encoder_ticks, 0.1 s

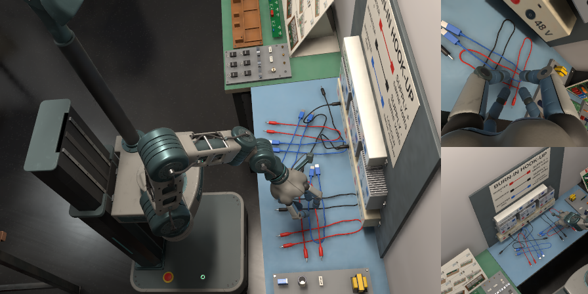R joints 67 -96 8 128 25 24 114, 512 -96 112, 44 -20 -87, -21 -97 12, 33, tips 0 -26 158, 26 0 157, 0 26 157, -26 0 157. Torso joints 528. Base. Camera 469 -580 1377, -15 48 -87, 99 3 -16
2815,960,2137,3502,2334,2316,3346,33,0,-26,158,26,0,157,0,26,157,-26,0,157,528,0,0,2048

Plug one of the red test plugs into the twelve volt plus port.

2787,1115,2235,3382,2333,2463,3390,33,0,-26,158,26,0,157,0,26,157,-27,0,157,528,0,0,2048
